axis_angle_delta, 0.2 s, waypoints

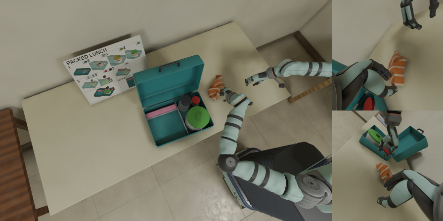R 626 18 902, 0 0 -100, 50 87 0, 28, tips 13 19 105, 18 59 106, 4 59 105. L 626 206 887, 0 0 -100, -97 26 0, 25, tips 12 -21 104, 18 -58 105, 3 -58 106. Base. Camera 434 729 1823, 27 -18 -95, -44 -90 5

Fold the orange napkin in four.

right position: 0.1 0.1 -0.1; rotation: -0.27 -0.31 -0.91 0.2; gripper: 2.8; thumb: 0.0 0.0 0.0; index: 0.0 0.0 0.0; middle: 0.0 0.0 0.0
left position: 2.7 -1.3 -4.0; rotation: -0.08 -0.14 -0.99 9.5; gripper: 1.4; thumb: 0.0 -0.5 0.0; index: 0.0 0.4 0.0; middle: 0.0 0.2 0.0
base: 0.0 0.0 0.0
